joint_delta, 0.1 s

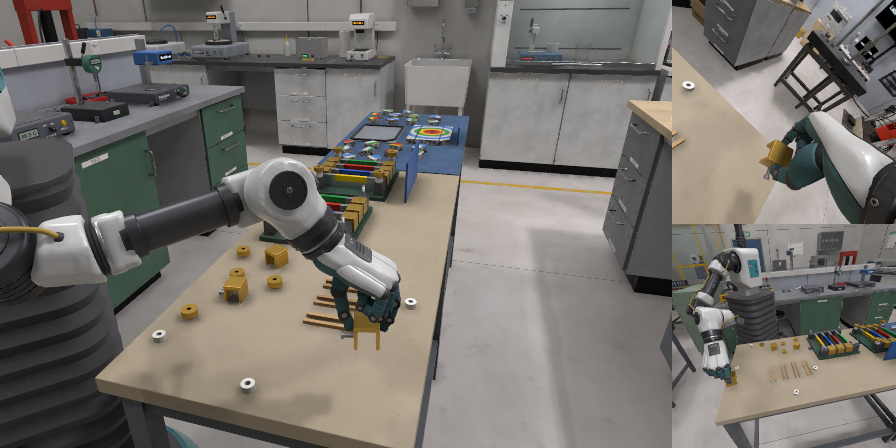R joints 8 49 90 28 -67 35, 465 -558 986, 0 0 -100, 85 -53 0, 18, tips 15 24 124, 15 69 125, 7 45 63, -10 43 56, -22 42 51. Torso joints 459. Base. Camera 191 -1001 1381, 42 80 -43, 88 -47 -1

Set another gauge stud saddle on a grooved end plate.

R502505505506494502485t501513497i502486496m500500500r500500500l501500500 B500500500
